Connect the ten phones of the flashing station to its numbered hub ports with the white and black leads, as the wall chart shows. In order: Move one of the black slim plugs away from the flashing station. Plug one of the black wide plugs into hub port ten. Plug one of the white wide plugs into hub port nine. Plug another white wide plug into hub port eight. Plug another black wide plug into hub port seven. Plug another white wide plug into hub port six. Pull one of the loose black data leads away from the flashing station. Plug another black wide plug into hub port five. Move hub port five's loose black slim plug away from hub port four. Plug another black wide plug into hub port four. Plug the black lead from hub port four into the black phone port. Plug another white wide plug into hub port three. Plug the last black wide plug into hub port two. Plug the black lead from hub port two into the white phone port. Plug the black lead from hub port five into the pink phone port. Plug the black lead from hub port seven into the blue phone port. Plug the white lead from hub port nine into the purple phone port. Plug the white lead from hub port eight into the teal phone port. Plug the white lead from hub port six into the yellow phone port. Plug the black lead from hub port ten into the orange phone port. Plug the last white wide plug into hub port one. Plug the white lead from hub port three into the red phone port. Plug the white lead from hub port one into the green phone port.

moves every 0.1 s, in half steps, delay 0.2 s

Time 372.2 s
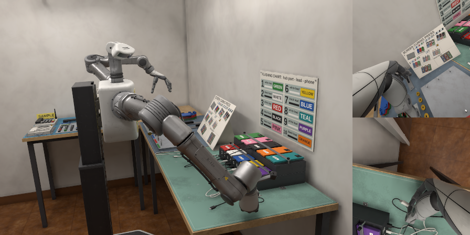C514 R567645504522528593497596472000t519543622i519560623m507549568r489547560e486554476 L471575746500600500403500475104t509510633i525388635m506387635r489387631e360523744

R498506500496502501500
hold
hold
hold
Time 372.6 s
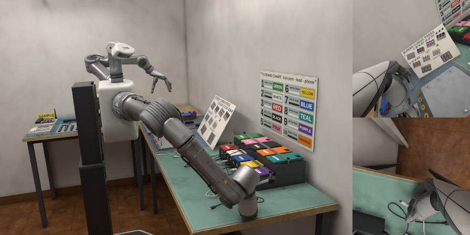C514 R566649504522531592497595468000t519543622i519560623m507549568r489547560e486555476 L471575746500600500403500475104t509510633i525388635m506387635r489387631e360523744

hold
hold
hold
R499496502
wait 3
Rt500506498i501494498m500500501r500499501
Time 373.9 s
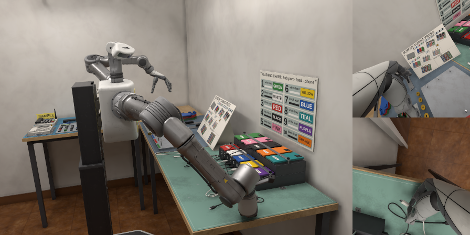C514 R566649504522532592497595467000t518541622i519561623m507548570r489545565e486555476 L471575746500600500403500475104t509510633i525388635m506387635r489387631e360523744

Rt500499500m500500502
Ri499505501m500500502
Ri499505501m500500502
Ri499505501m500500502
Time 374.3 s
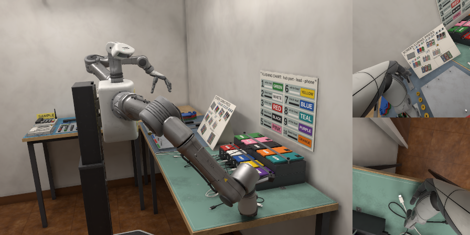C514 R567648504522533592497594467006t517534622i519565623m507547576r489544571e486554476 L471575746500600500403500475104t509510633i525388635m506387635r489387631e360523744

Rm500500502
R496502499m500500502
R496500499500500500500i499505500m500500502
R496496499496500501500
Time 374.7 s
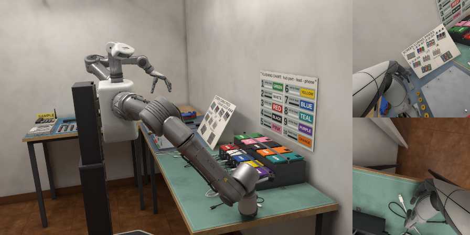C514 R567648504522533592497594467006t517534622i518566624m507547578r489543571e486554476 L471575746500600500403500475104t509510633i525388635m506387635r489387631e360523744

R494492499484498502500
R493488504468498503500i500502501
R491486506458500504500i500498500
R490486509454500505500i500496500
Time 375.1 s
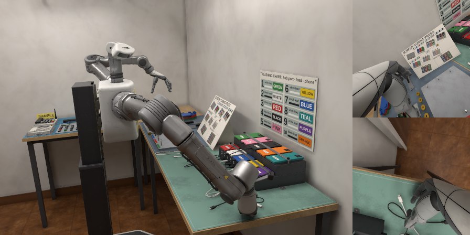C514 R566648504522538590496592462009t517534622i518571624m507547580r489544571e485552476 L471575746500600500403500475104t509510633i525388635m506387635r489387631e360523744

R490486509452500505500
R491488506452500505500
R493490506452498505500i500499500
R491492506452498505500
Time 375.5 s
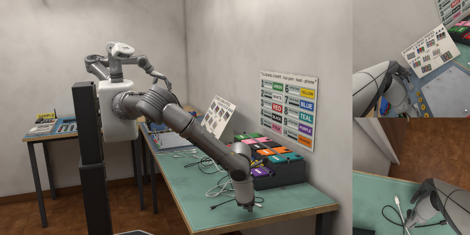C514 R564647505520566572494575434007t517534622i518568624m507547580r489544571e484544477 L471575746500600500403500475104t509510633i525388635m506387635r489387631e360523744

R492490508450500506500
R494490510450500506500
R494492510450500506500
R492494510450500506500
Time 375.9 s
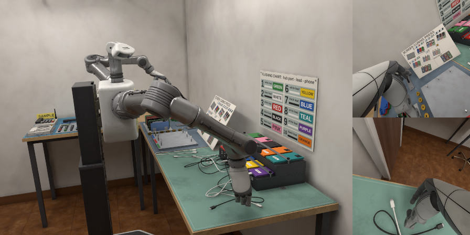C514 R562646505518587545492547412007t517534622i518568624m507547580r489544571e488542479 L471575746500600500403500475104t509510633i525388635m506387635r489387631e360523744

R492494510454500505500e559508533
R494496508462500503500
R495496505474500502500
hold
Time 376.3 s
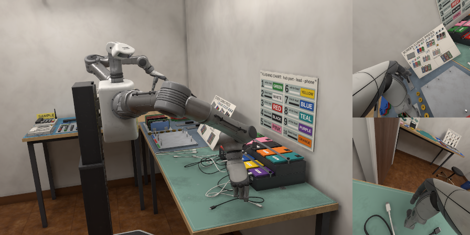C514 R561645505515598513491514401007t517534622i518568624m507547580r489544571e498543484 L471575746500600500403500475104t509510633i525388635m506387635r489387631e360523744

hold
hold
hold
hold
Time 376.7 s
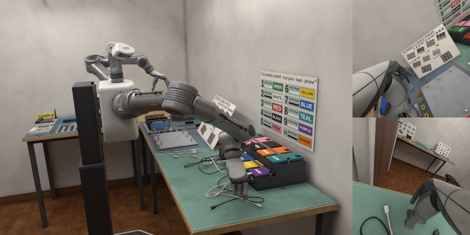C514 R560645505514599501491503400007t517534622i518568624m507547580r489544571e503544487 L471575746500600500403500475104t509510633i525388635m506387635r489387631e360523743

R503502503500508500500
R510504506502520500500
R517510510504536499500
R522514513506548499500
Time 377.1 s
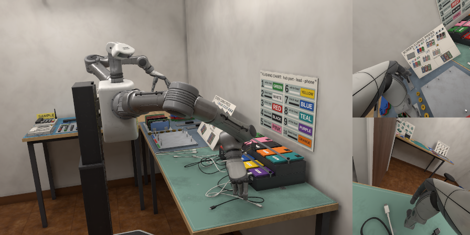C514 R561645506514599501487503401007t517534622i518568624m507547580r489544571e503544487 L471575746500600500403500475104t509510633i525388635m506387635r489387631e360523744

R525518517508554498500
R526518516507556496500
R526516516505554495500
R524516515505552495500
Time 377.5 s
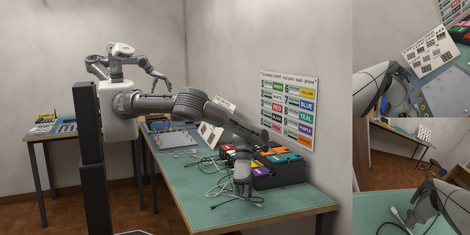C514 R566649509516599500452508412007t517534622i518568624m507547580r489544571e511549492 L471575746500600500403500475104t509510633i525388635m506387635r489387631e360523744

R517524512505542497500
R512532507503528497500
R505526505
R500516500
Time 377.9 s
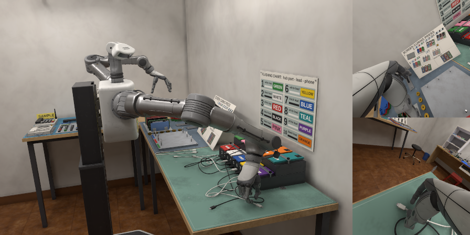C514 R571654512518598497425512434007t517534622i518568624m507547580r489544571e518556498 L471575746500600500403500475104t509510633i525388635m506387635r489387631e360523743

hold
R498502500500500500500
hold
R498500500
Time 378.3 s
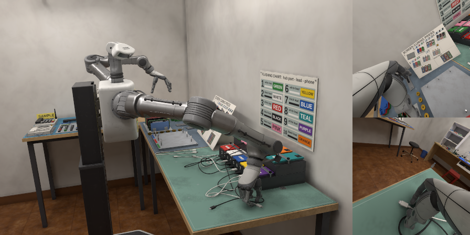C514 R572657512518598497424512437006t517534622i518567624m507547580r489543571e519559499 L471575746500600500403500475104t509510633i525388635m506387635r489387631e360523743

Rt500501500i500499500
Rt501505500i501496500
hold
R498500500t501505500i500496500
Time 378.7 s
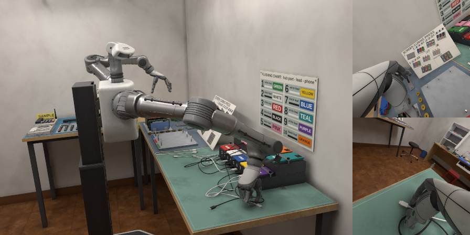C514 R572657512518598497423512437006t517534622i518566623m507547580r489543571e519559499 L471575746500600500403500475104t509510633i525388635m506387635r489387631e360523743

Rt501505500i500496500
Ri500496501
Rt501505500i501496501
Rt501504500i501496500
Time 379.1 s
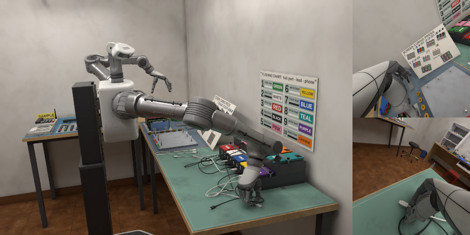C514 R572657512518598497423512437000t518541622i519561623m507547580r489544571e519559499 L471575746500600500403500475104t509510633i525388635m506387635r489387631e360523743

Rt500502499i500498499
Rt500505498i500495497m500500498r500500498
Rt501506498i501494497m500500496r500500497
Rr500500497
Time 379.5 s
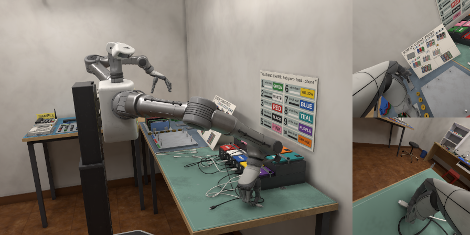C514 R572657512518598497423512437000t518544622i520559624m507547580r489543571e519559499 L471575746500600500403500475104t509510633i525388635m506387635r489387631e360523743

Ri501495498m500500497r500500497
Rm500500497r500500497
Rt500505498m500500497r500500497
R500492498t500504498i500496498m500500497r500501497
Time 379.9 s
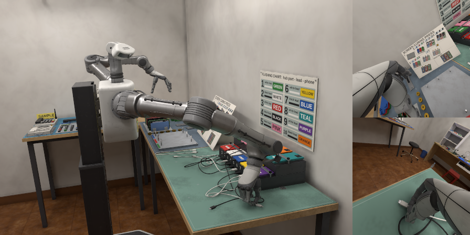C514 R572657512518598497423512437000t519544622i520558624m507547576r489544568e519559499 L471575746500600500403500475104t509510633i525388635m506387635r489387631e360523743

R498480499t501505498i501495498m500500497
R498464500t500504499i500496499
R498450500m500500499r500501500
R499430504500496500500e490458494
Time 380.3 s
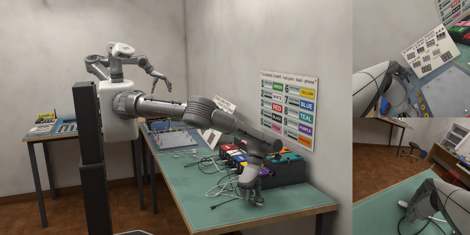C514 R572655512518598497424512437000t519544622i520558624m507547572r489545564e519558499 L471575746500600500403500475104t509510633i525388635m506387635r489387631e360523743

R502418516500488500500t501505498i501495498
R504424544500464500500t501506497r500500499
R508440576498436500500t501507497i501494497m500501499
R512450594498422500500t501508497i501493497m500501498r500501498
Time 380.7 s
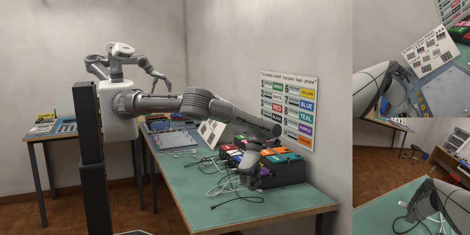C514 R572641513519598498426513434000t518544623i519557624m507547571r489545564e516550497 L471575746500600500403500475104t509510633i525388635m506387635r489387631e360523743

R513454600498418500500t501509496i501492496r500501498
R513458600498418500500t501510496m500501498r500501498
R518464594498422500500t501510496
R537484578500440500500t501510496
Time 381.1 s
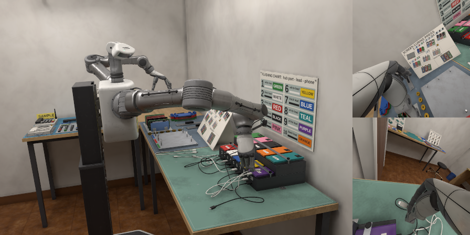C514 R575629535516598508479511403000t518544623i519557624m507548569r489546562e518543500 L471575746500600500403500475104t509510633i525388635m506387635r489387631e360523743

R554504555500462500500i502491495
R551516531500482500500e532510538
R538518514
R517510504
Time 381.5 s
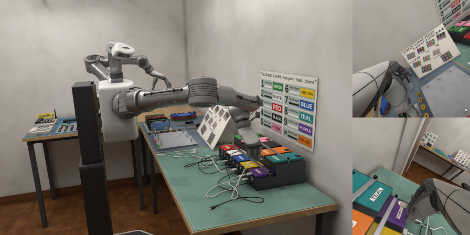C514 R582626550512599512516510402000t518544623i519557624m507549568r489546561e523542506 L470575746500600500403500475104t509510633i525388635m506387635r489387631e360523743

R504500499t501509496i501492496m500500499r500500499
Rt501508496i501493496
Rt501506498i501495498m500499500r499500500
Rm500499502r500499502
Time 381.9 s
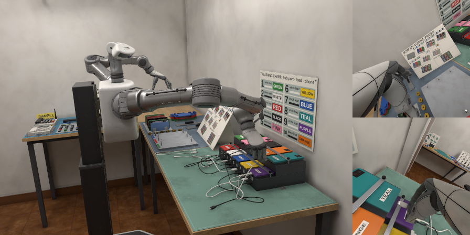C514 R588629552512599513519510402000t518544623i519557624m507549568r489546560e526543510 L471575746500600500403500475104t509510633i525388635m506387635r489387631e360524743

Rm499499503r500499503
Rm499500503
hold
hold
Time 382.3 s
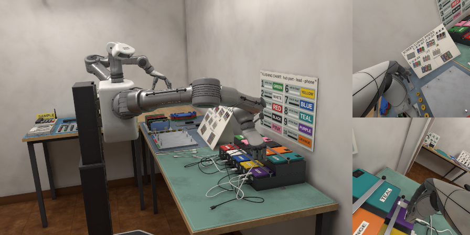C514 R588629552512598513518510402000t518544624i520558625m507548570r489545562e526543510 L471575746500600500403500475104t509510633i525388635m506387635r489387631e360524743

hold
R498500499
hold
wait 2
R499498496508504506500
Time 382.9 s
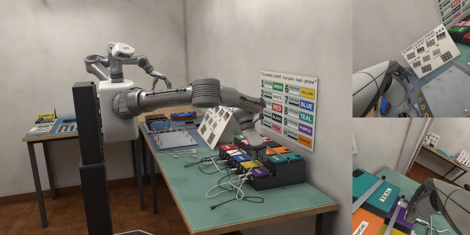C514 R588629552512598513518510402000t518544624i520558625m507548571r489545563e526543510 L471575746500600500403500475104t509510633i525388635m506387635r489387631e360524743

R499498496513506511500
R501498494518508516500t501506497i501494497m500499501r500500501
R501498494521510518500
R501498494518508516500
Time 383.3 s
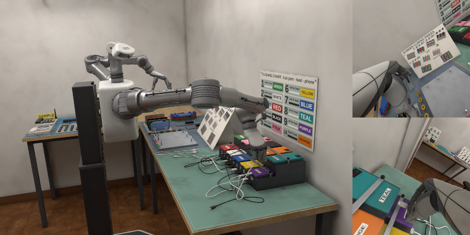C514 R587629552508598517515516402000t518544624i520558625m507548571r489545563e525544509 L471575746500600500403500475104t509510633i525388635m506387635r489387631e360524743

R499500496515506513500t501507497i501493497
R497500497510504508500i500494497m500501499r500500499
R498498499t501506497
hold
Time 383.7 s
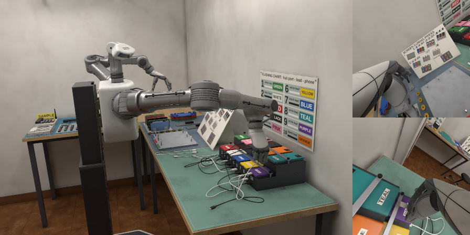C514 R587629551497595531506531405000t518544623i520558625m507547572r489545564e525546507 L471575746500600500403500475104t509510633i525388635m506387635r489387631e360524743

Rm500500501r500500501
hold
hold
R500498502493500496500
R501496504484498492500
